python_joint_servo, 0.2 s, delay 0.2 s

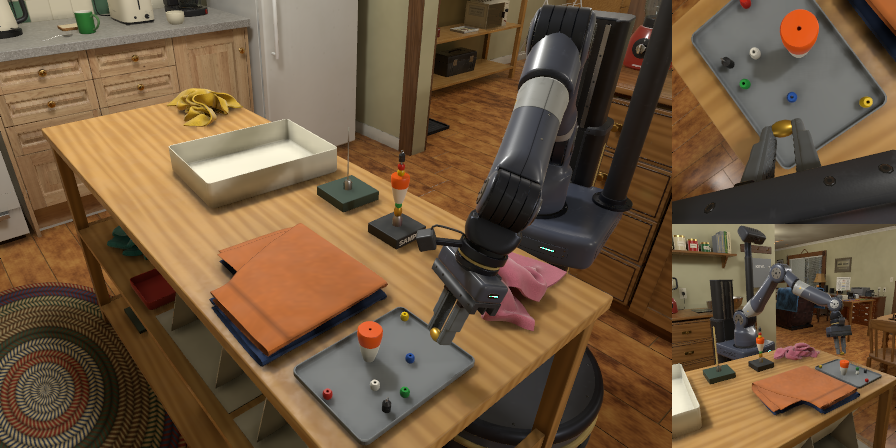R joints -12 49 63 -17 55 -127, 668 78 73, 29 -18 -94, -54 -84 0, 20. Torso joints 439. Base. Camera 1227 318 621, -67 -53 -52, -62 78 0
arm.servo_j([-0.214, 0.856, 1.094, -0.296, 0.961, -2.212])
arm.gripper.move(0.020)
torso.move(0.439)
base.move(0.000, 0.000, 0.000)

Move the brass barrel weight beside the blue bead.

arm.servo_j([-0.231, 0.908, 1.164, -0.344, 0.869, -2.098])
arm.gripper.move(0.011)
